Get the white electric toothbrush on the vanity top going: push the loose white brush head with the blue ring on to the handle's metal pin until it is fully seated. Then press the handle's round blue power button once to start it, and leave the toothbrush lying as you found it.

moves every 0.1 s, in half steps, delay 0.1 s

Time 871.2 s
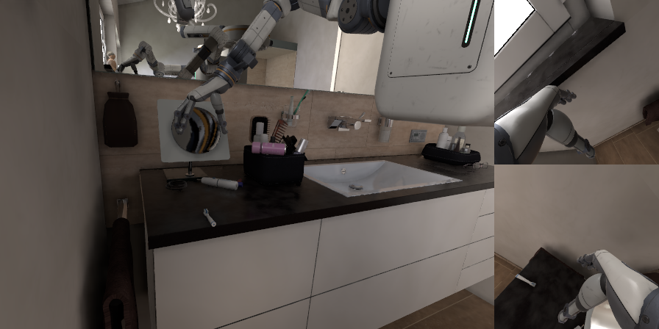C514 R473521415500600500409500458096t515488623i521606624m504606625r487607622l472604602e529423455 L470480318501600500591499542096t515512623i521394624m504394625r487393622l472396602e540455285

hold
R500506500 L500506500
R500520500e500520500 L500520500e500520500
R500536500e500536500 L500536500e500536500
R500546500e500546500 L500546500e500546500
R500544500e500546500 L500544500e500544500
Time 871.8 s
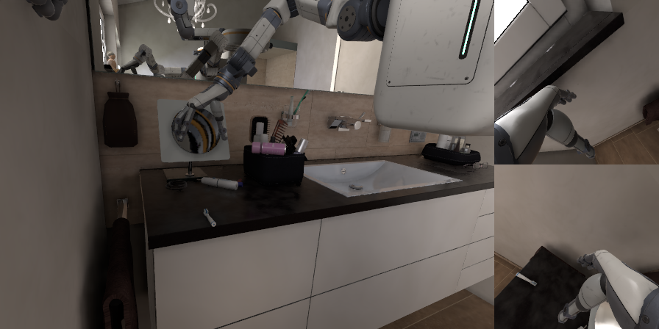C514 R473527415500600500409500458096t515488623i521606624m504606625r487607622l472604602e529428456 L470485318501600500591499542096t515512623i521394624m504394625r487393622l472396602e540459285

R500538500e501538497 L500538500e500540500
R500524500e501522497 L500524500e498526501
L500508500
hold
hold
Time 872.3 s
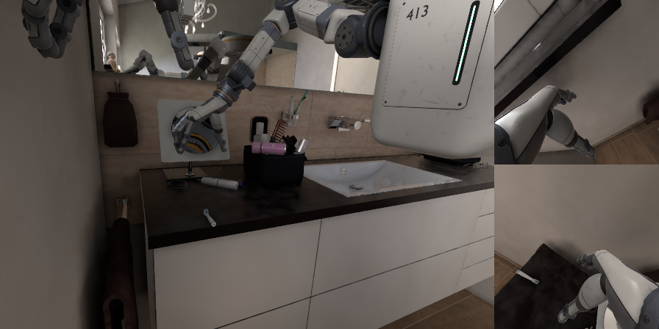C514 R473533415500600500409500458096t515488623i521606624m504606625r487607622l472604602e529436455 L470492317500600500591500542096t515512623i521394624m504394625r487393622l472396602e540468285

hold
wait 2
Ri501500500r500494501l500499500
Ri502500500m501500500r500467498l502482507
Rm502500500r502439474l505451500
Rm502500500r502446453l507438474
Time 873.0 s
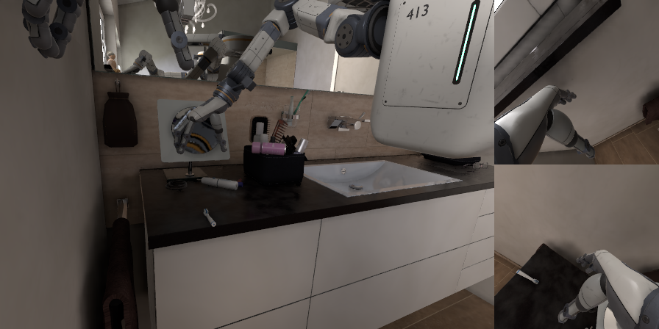C514 R473534415500600500409500458096t515488623i523605624m505606625r487583622l473592607e529436455 L470492318501600500591499542096t515512623i521394624m504394625r487393622l472396602e540468285

Ri501500500r504471452l505458454
Rr502493474l503487462
Rr500499492l501500483
Rr500500495l501500494
R503502501498510501500t500510501i500486501m500489500r500501496l500500496
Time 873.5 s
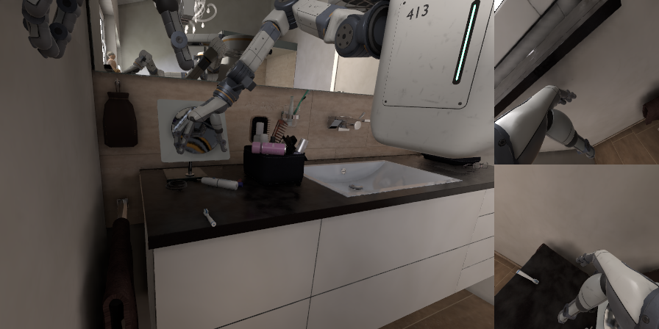C514 R473534415500600500409500458096t515488623i524605624m506606625r490539570l479539563e529436455 L470492317501600500591499542096t515512623i521394624m504394625r487393622l472396602e540468285

R509510504494534501500t500512501i500485501m500488500
R513514504491552500500t500514501i500488500m500488500l500500499
R515516503490558498500t500512500i500489500m500488500
R514516506491560500500t500512500i500488500m500488500
R514518506491558500500t500512500i500488500m500488500
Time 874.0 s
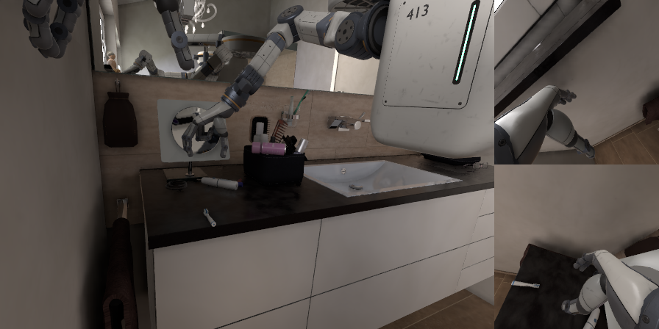C514 R476536416499600493400498496066t515506624i524585626m506589625r490540567l479539560e532444461 L470492318501600500591499542096t515512623i521394624m504394625r487393622l472396602e540468285

R516518505491558500500t500511500i500489500m500488500
R516516505491558500500t500510500i500495500m500490500
R514516506492558502500t500502500i500496500m500495500
R516516505493558504500t500502500m500497500
R516516505493560508500i500498500r500500499
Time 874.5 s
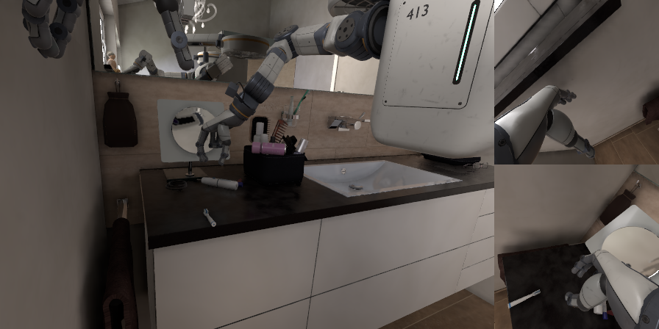C514 R479541417492599487413499548040t515518625i524573626m506574625r490540567l479539560e531456463 L470492317501600500591499542096t515512623i521394624m504394625r487393622l472396602e540468285

R516516505495560507500t501511498i500494499m500494498r500500498l500500498
R516516505495558507500t500503500i500499500m500498500r500500499l501500500
R515516503495558507500i500502500m500501500
R515518508495560507500r500500501l500500501
R518520518495558507500t500498500
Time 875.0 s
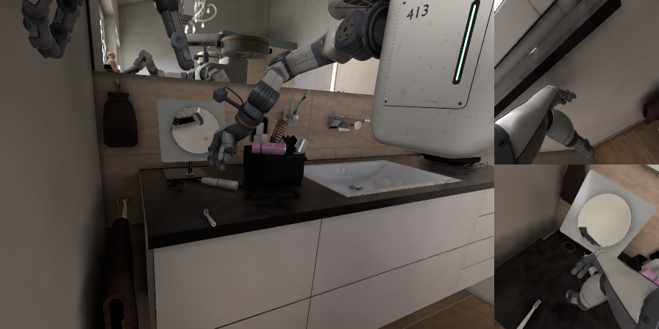C514 R483545418478597489451499587034t515523624i524571625m506571625r490540565l479539559e528474461 L470492318501600500591499542096t515512623i521394624m504394625r487393622l472396602e540468285

R522526538497556508500
R526534565498556510500
R527534576499548507500
R519524560500532504500e518490513
R513518543500522504500e530514511
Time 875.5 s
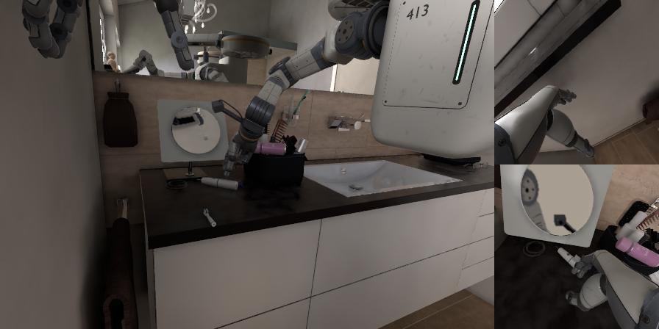C514 R489553432468595499498500600036t515521624i524572625m506572625r490540566l479539560e529479461 L470492318501600500591499542096t515512623i521394624m504394625r487393622l472396602e540468285

R512516537500520504500e537524510
R513516538501520502500e536522509
R515518542501522502500e538522508
R516520548502526504500e541526506
R516520550503526505500e543528505
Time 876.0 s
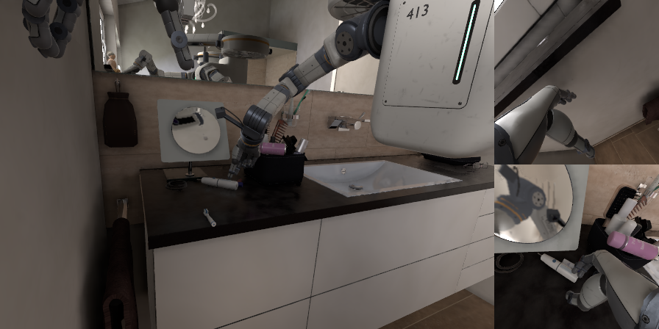C514 R492557443466594506518500598036t515521624i524572625m506572625r490540566l479539560e538484463 L470492318501600500591499542096t515512623i521394624m504394625r487393622l472396602e540468285

R514516540500520504500e538526501
R509512527501514502500e529522499
Re513512498
hold
hold
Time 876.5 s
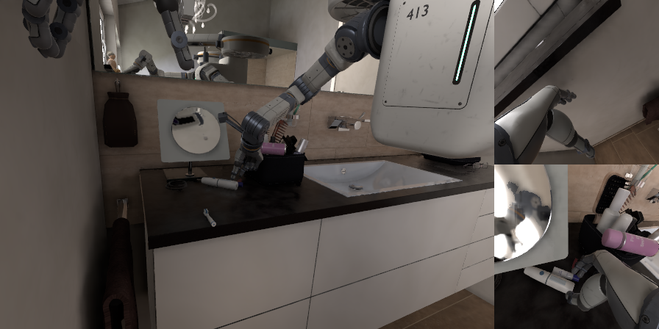C514 R494560451465593512531500595036t515521624i524572625m506572625r490540566l479539560e547490464 L470492317501600500591499542096t515512623i521394624m504394625r487393622l472396602e540468285

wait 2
R494512501e508518494
R487524502e513536486
R487530502e518544482
R490528503e518540482
R495524503e515532486
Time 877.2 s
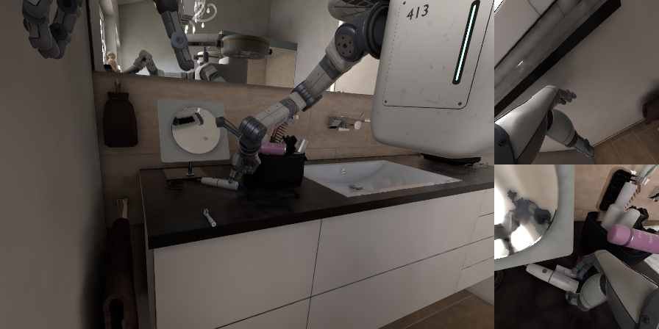C514 R492564452465593512531500595036t515521624i524572625m506572625r490540566l479539560e549496461 L470492318501600500591499542096t515512623i521394624m504394625r487393622l472396602e540468285

R496518502e512524487
R496512500e508518489
R498512501e509514491
hold
R500508500498500501500m500504502
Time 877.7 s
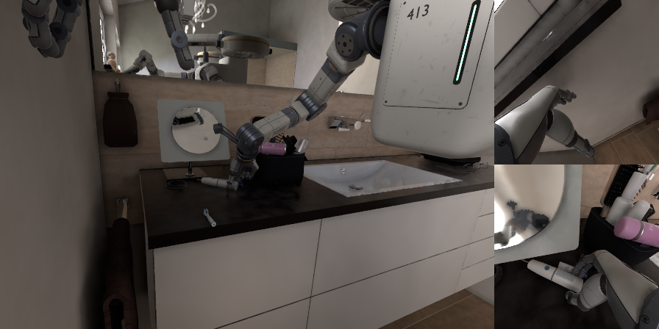C514 R491568452465593512531499595035t515521624i524572625m506569624r490540566l479539560e552502458 L470492317501600500591499542096t515512623i521394624m504394625r487393622l472396602e540468285

Rm500505503
hold
Rt500505500i500495500m500499502
Rm500497501
Ri500495500m500496501
Rt500501500i500495500m500496500
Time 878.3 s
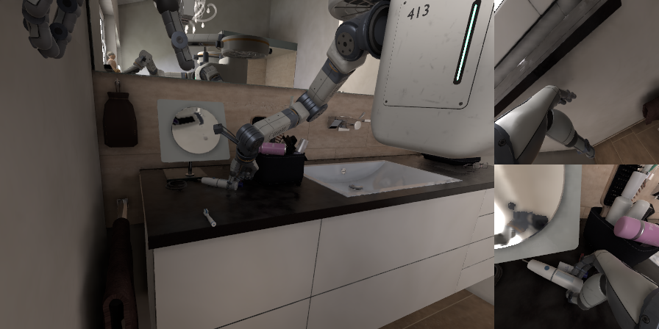C514 R491569452464593513531499595028t515525624i524569625m506567625r490540566l479539560e552503458 L470492317501600500591499542096t515512623i521394624m504394625r487393622l472396602e540468285

Rt500499500i500495500m500501500
R501504502i500495500m500502500
Rt500504500i500499500m500499500
R500504500t501514497i499496498m500495499r500500498l500500498
Rt501522494i499492497m499491497r500500497l501500497
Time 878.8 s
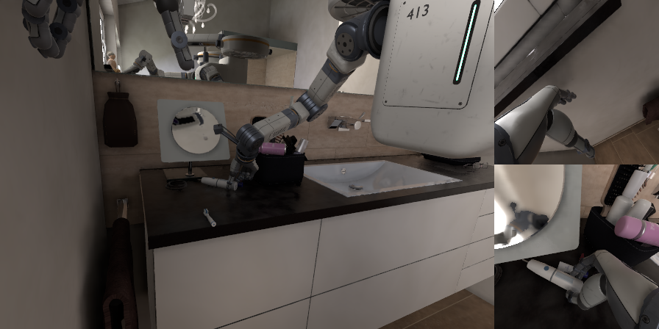C514 R491569452464593512531499595026t515523625i524564626m507565625r490540566l479539560e552502458 L470492317501600500591500542096t515512623i521394624m504394625r487393622l472396602e540468285

Rt501524492i498489496m499490496
Rt501523493m499489496r500500497l501501497
Rr500500497
Ri499489497l500500498
Rr500500497l500500498
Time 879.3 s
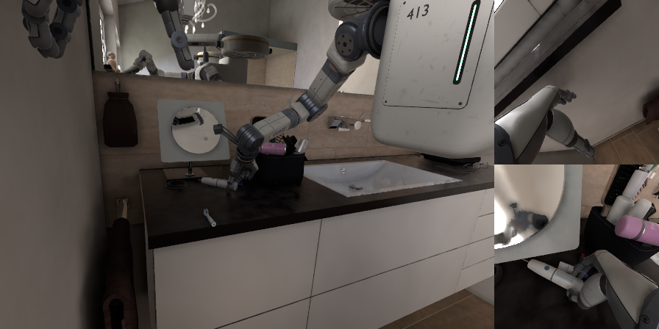C514 R491569452464593512531500595023t515526624i523564625m506565625r491540562l479540555e552502458 L470492317501600500591500542096t515512623i521394624m504394625r487393622l472396602e540468285

hold
R504504494r500501497l500501498
R517502467497496499500e520528483
R530500435497492499500e541550466
R538500420500490500500r499501499l500501498e549560450
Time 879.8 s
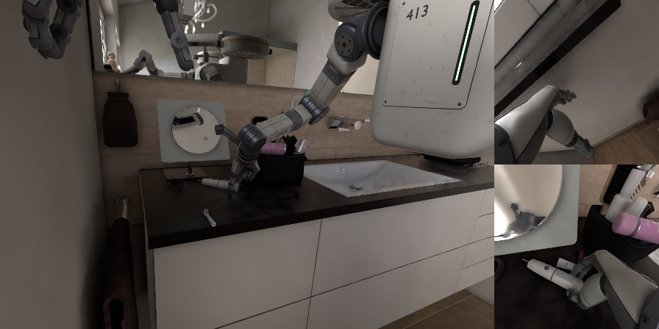C514 R493569448464593511529500596023t515526624i524564625m506565625r491541558l479541552e554505456 L470492318501600500591499542096t515512623i521394624m504394625r487393622l472396602e540468285

R538500416500488500500e551560441
R538500416500488500500e551556436
R536500417500488500500r500501499e551550432
R535500419500490500500e550542427
R535502419498490501500e551534425
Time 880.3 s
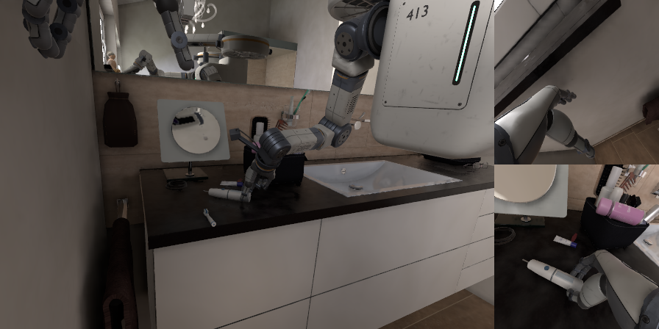C514 R503569426463593507519500598023t515526624i524563625m506565625r490542556l478541551e567520441 L470492318501600500591499542096t515512623i521394624m504394625r487393622l472396602e540468285

R532500430498490501500e548524431
R526500442500492500500e535516449
R521500453500494500500
R516500465500496500500
R511500474500496500500
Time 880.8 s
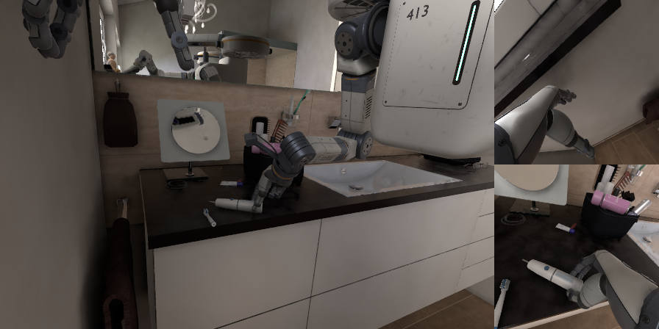C514 R511569409463593505512500599023t515526624i524563625m506565625r490542556l478541551e577526425 L470492317501600500591499542096t515512623i521394624m504394625r487393622l472396602e540468285

R509502482
R504502491
hold
hold
hold
Rt501512497i499495498m500494498
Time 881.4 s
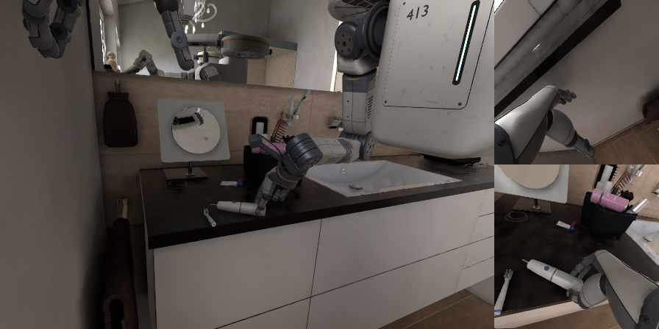C514 R512569406463593504511500599023t515526624i524563625m506565625r490542556l478541551e578526423 L470492317501600500591500542096t515512623i521394624m504394625r487393622l472396602e540468285

Rt501500500i500500501m500499500
Rt500498500i500502500m500502500
Rt500496500i500504500m500504500
Rt500493500i500510500m500509500r500499502l500499501
Ri500509500r500497503l500498505
Rt500497500r500499506l500499504
Rt500501500r500499504l500499503
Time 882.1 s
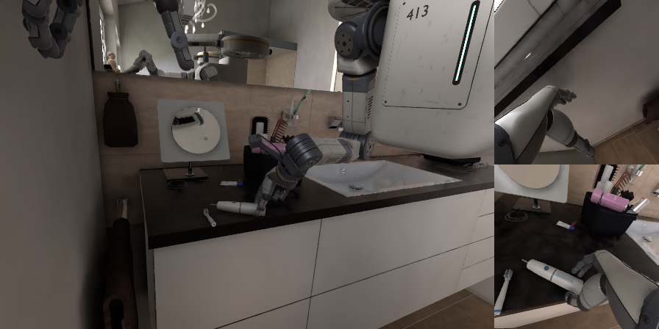C514 R512569406463593504511500599041t515518624i524574626m506574625r490540559l478540554e578526423 L470492317501600500591499542096t515512623i521394624m504394625r487393622l472396602e540468285

Rr500500503l501499504
Rr500500502l501499504
R500492500500496500500r500500502
R500480500500488500500r500500502
R498468501501478497500r500500502l500500501e514490515
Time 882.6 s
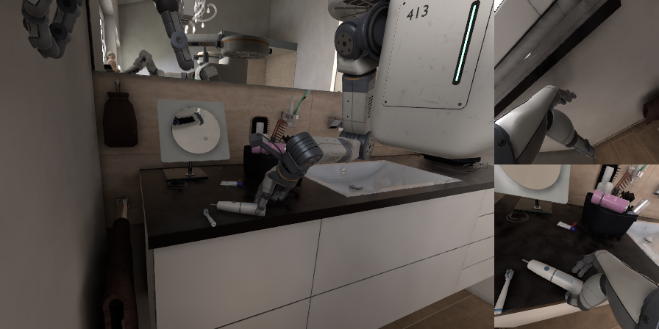C514 R512568406463593503508500600040t516520624i524575625m506575625r490540564l479539559e578526424 L470492317501600500591499542096t515512623i521394624m504394625r487393622l472396602e540468285

R498460501500468496500r500500502e522486520
R496458500500464496500e523484522
R493458499501464497500e518486518
R490468498502474499500e511492508
hold
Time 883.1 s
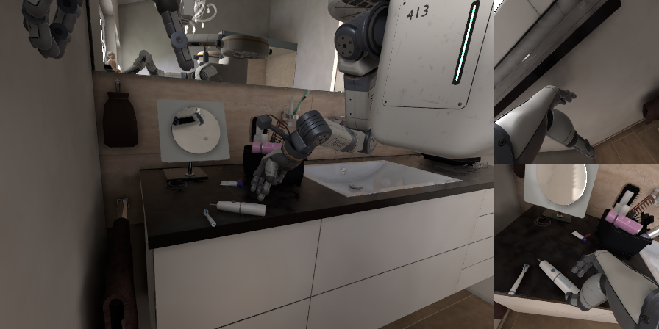C514 R511557406466594493479500598040t516520624i524575625m506575625r490540566l479539559e582523429 L470492318501600500591499542096t515512623i521394624m504394625r487393622l472396602e540468285

R500498500500498500500
hold
R500500500
Rt500499500i500501500m500499500
Rt499492501i498509502m499490495
Rt499481501i495520501m499478480
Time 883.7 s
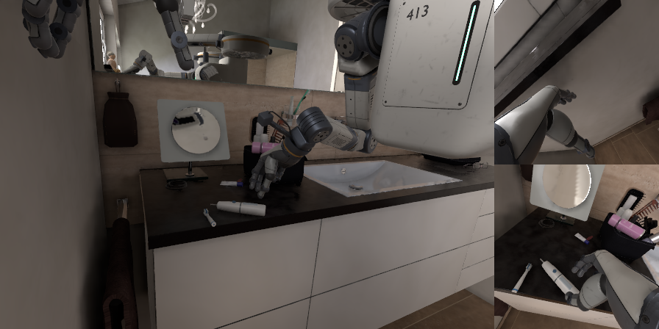C514 R511556405467594493477499597041t515519624i524575626m506574625r490540566l479539559e583522429 L470492317501600500591499542096t515512623i521394624m504394625r487393622l472396602e540468285

Rt500475500i495525499m500472461
Rt500477498i494520497m501481457
Ri496511497m501493473
Rt500494498
Ri499502499m500500497
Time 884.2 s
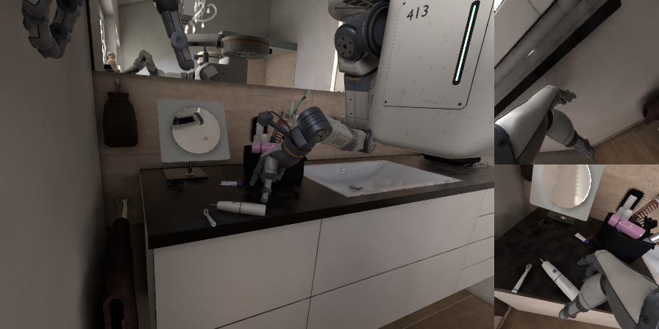C514 R511556405467594493477499597070t515490623i516604624m506544577r490540566l479539559e583522429 L470492317501600500591499542096t515512623i521394624m504394625r487393622l472396602e540468285

Rm500500498
hold
Lr500504501
Li501500500m501500500r500524499l501512505
Li502500500m502500500r501558481l504543504
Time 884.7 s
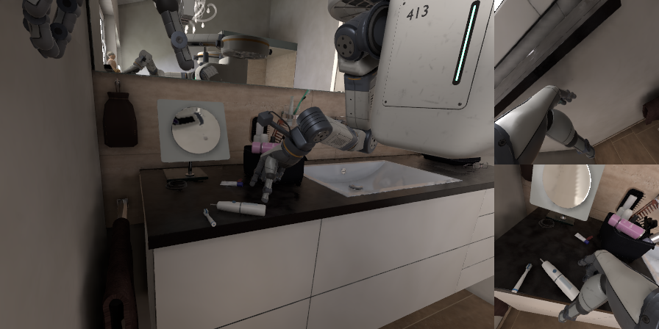C514 R511556405467594493477499597070t515488623i516603625m506544574r490540566l479539559e583522429 L470492317501600500591499542096t515512623i521394624m504394625r488396622l472396602e540468285

Li502500500r502559455l507562480
Lr503536450l505549456
Lr501510469l503521458
Lr501501490
Lr500500498
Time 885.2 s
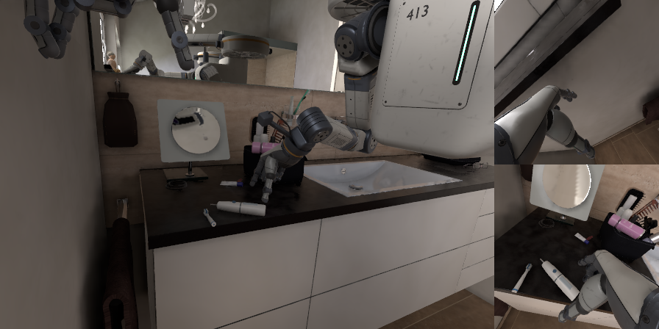C514 R511556405467594493477499597070t515488623i516603625m506544574r490540566l479539559e583522429 L470492318501600500591499542096t515512623i523394624m506394625r490461571l478462565e540468285

Rt500506502i499497501 L501502502500502500500t500497501i500504501m500504500r500499495l500499496
R491502496502484499500t500516501i499488501e505496502 L514520515496520500500t500488501i500515501m500512500l500499497
R479502490503462496500t500516498i500488500e503490514 L532546533490542498500m500512500
R473502487504452495500t500511496i500490496 L544560543486554498500t500488500i501511500m500512500
R470500486504450495500t500508492i500491488 L545562544486558498500t500489500i501511500m500512500
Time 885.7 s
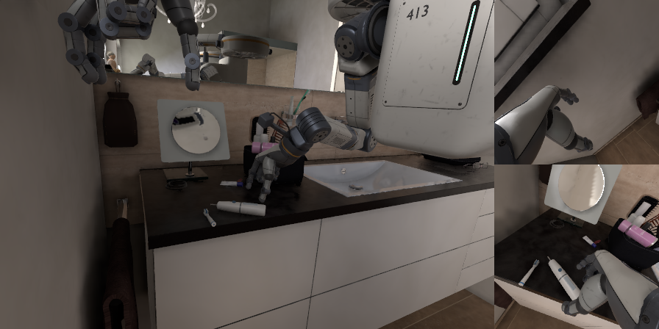C514 R508557404470595488460498592048t515504623i515590625m506544574r490540566l479539559e583521431 L474499322501600495598500522078t515501624i523409625m506406625r490460566l478461560e542471283

R470500486504450495500t501511485i501489483 L543562545487558500500t500487500i500512500m500512500
R472502485504450495500t501511487i501490487 L545562544487558500500t500487500i500511500m500512500
R472502485503450496500t501510491i502490494e461472556 L547562543487558502500t500489500i500510500m500512500
R471502488503452496500t501510497i501490499e454468555 L545562544489556505500t500491500i500505500m500505500
R470502486505450497500t501505499i501494500e454466550 L545562544490556507500t500498500i500504500m500505500
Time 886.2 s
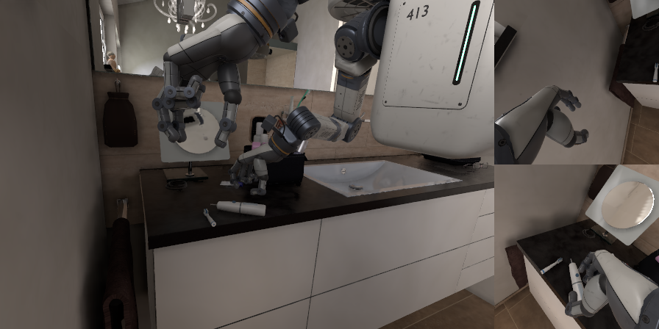C514 R501557399481596481423497563024t516520607i517573608m506544574r490540566l479539559e575516443 L486515334493598483595501468043t515483624i524426626m506424625r490460566l478461560e547481277

R469502484505450497500t501507499i501494499e453466544 L546562542488558508500t500497500
R472504485504452500500t499498499i500498499m500500499e451464541 L546562542488558508500t500496499i500504499m500503499
R472506485504452500500t499496500i500497500m500499500 L546562542490556507500t500499500i500500499m501501500
R472506485504450500500t500501500i500499500m500500501 L546562542490556507500t500499500i500499500
R472506485505450502500m500500501 L548562541491556509500e512514496
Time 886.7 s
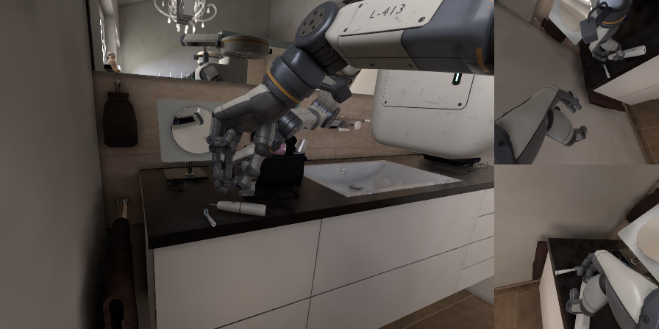C514 R493558395492598480402496522017t516522606i517566608m506543574r490540566l479539559e562507455 L498532345476595481565502424035t515479624i524429625m506428625r490460566l478461560e553489274

R471508483505450502500t501504500 L548562541492558511500
R471508483505452502500t500502499i500497499m500500499 L545560540495558512500
R471508483505450502500t500506498i501493497m500500497r500501498l500501498 L547564539497558513500
R473510482504450500500t500501500i500499500m500501500r500501500l501500500 L546564537498556514500
R476522488504460500500t500500501i499503501m500500501r500500501l500500501 L540554534499550512500
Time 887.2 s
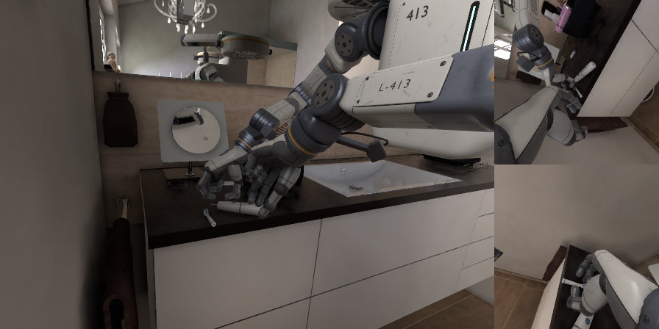C514 R486561391499599484403495475008t517529605i518562606m506543573r490540565l479539558e546496461 L510549357458591494516501401036t515478624i524427625m507428625r490460566l478461560e556493274

R483536493503472501500i499504502 L532544528500542509500
R493540495501486502500 L523532520499530507500
R499534498 L515522512498520505500
R502522499500500500500 L508512507499512503500
hold
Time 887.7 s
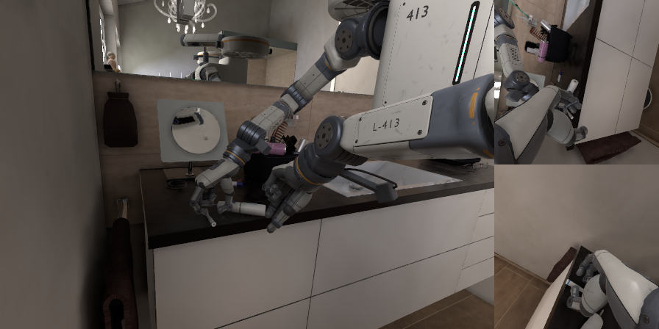C514 R483569389502599486409496458011t517528607i517566608m506543574r490540566l478539560e540497459 L517558363452587507486500401036t515478624i524427625m507428625r490460566l478461560e554493276

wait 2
R500500500
R501504502
R502510504
R502512504
R501510502
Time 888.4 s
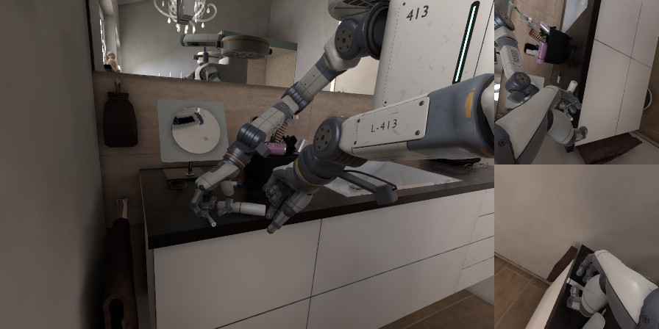C514 R483571389502599486409495458011t517528607i517566608m506543574r490540566l478539560e541498458 L517558363452587507485500401036t515478624i524427625m507428625r490460566l478461560e554493276

R501510502
R500510500
R500512500500498500500
R500510500
R500510500
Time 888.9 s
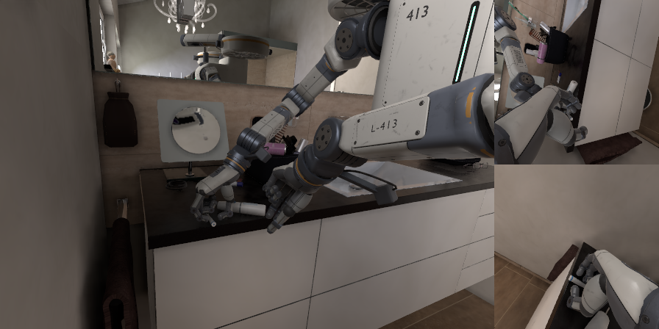C514 R483574390502599486409496458011t517528607i517566608m506543574r490540566l478539560e541499457 L517558363452587507485500401036t515478624i524427625m507428625r490460566l478461560e554493276

R500510500
R500510500
R500510500
R500500500
hold
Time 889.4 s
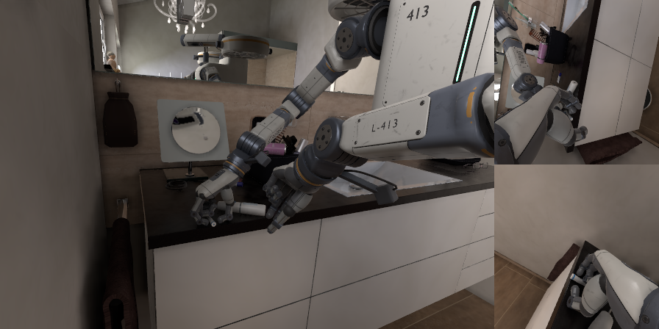C514 R483575390502599486410495457011t517528606i517566608m506543574r490540566l478539560e541500457 L517558363452587507485500401036t515478624i524427625m507428625r490460566l478461560e554493276

hold
hold
hold
hold
Rt501505500i501495500
hold
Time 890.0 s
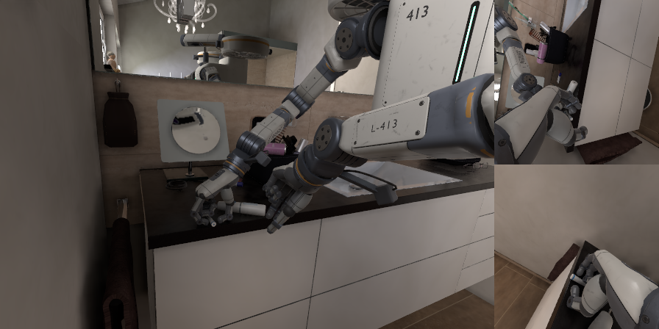C514 R483575390502599486410496458011t517528606i517566608m506543574r490540566l478539560e541500457 L517558363452587507485500401036t515478624i524427625m507428625r490460566l478461560e554493276

Rt500504500i500495500
Rt500502500i501495500
Ri501495500
Rt500502500i501494500
Rt500503500i500494500
